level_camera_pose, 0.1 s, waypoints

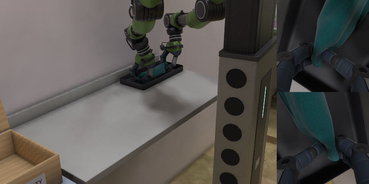R 118 619 1739, -34 93 16, -54 -33 77, 0, tips 0 -2 143, 12 10 148, -12 18 144. L -11 618 1588, -21 93 31, 88 31 -35, 2, tips 0 6 143, 12 -9 148, -12 -18 144. Base. Camera 642, -1 40 92, 100 3 0
R529655685466593516446467577000t500500500i500500500m500500500 L497655647479593531588531465002t500500500i500500500m500500500 B500500500

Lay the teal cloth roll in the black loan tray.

R529655685466593516446467577028t500478502i500514499m500509502 L497655647479593531588531465031t500521502i500483498m500491502
